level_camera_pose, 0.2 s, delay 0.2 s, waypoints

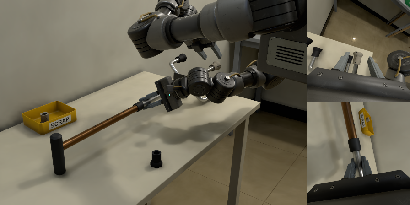R -29 533 1159, -85 47 22, -40 -86 31, 18. L 226 424 1363, 54 76 36, 76 -26 -59, 56. Base. Camera 607, 0 42 91, 100 0 0
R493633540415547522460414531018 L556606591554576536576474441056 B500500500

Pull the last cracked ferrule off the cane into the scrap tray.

R493633540414546522461413530000 L559614589554576536576474441056
